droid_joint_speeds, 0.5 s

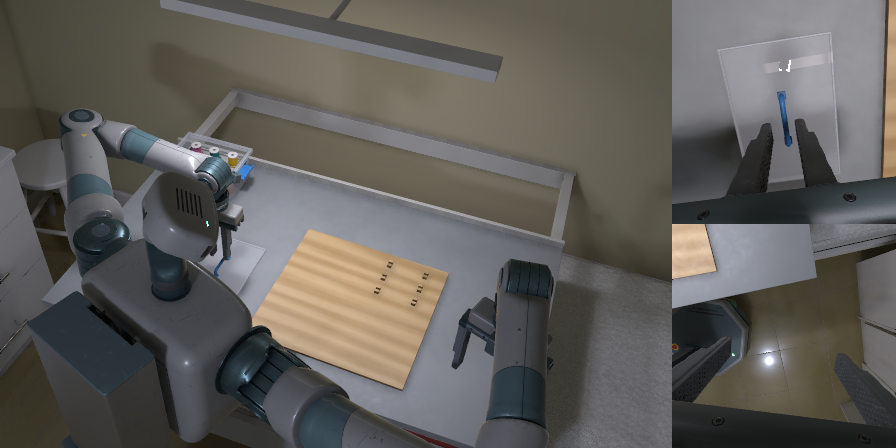R joints 24 113 1 120 -58 101 -151, 334 -502 362, 0 0 -100, 0 -100 0, 128. L joints 87 64 -96 137 -97 85 92, 417 301 68, 0 0 -100, 33 -95 0, 28. Torso joints 680. Base. Camera -430 -724 1431, 57 44 -69, 64 -77 4

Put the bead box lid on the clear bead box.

[0.00, 0.00, 0.00, 0.00, 0.00, 0.00, 0.00, 0.00, -0.17, -0.03, -0.07, -0.05, -0.21, -0.10, 0.00, 0.78, 0.000, 0.000, 0.000, 0.000]
